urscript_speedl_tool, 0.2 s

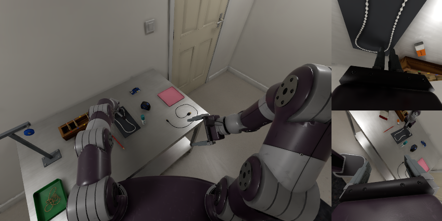R 121 557 312, -69 69 21, -16 -43 89, 94. L -383 858 618, -31 91 29, -67 0 -74, 16. Base. Camera 899, 0 79 61, 100 0 0

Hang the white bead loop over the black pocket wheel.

speedl(in_tool([0.000, 0.000, 0.000, 0.00, 0.00, 0.00]), a=5) # right
rq_move(0) # right
speedl(in_tool([0.005, 0.004, 0.019, -0.01, -0.01, 0.01]), a=5) # left
rq_move(212) # left
set_base([0.000, 0.000, 0.00])
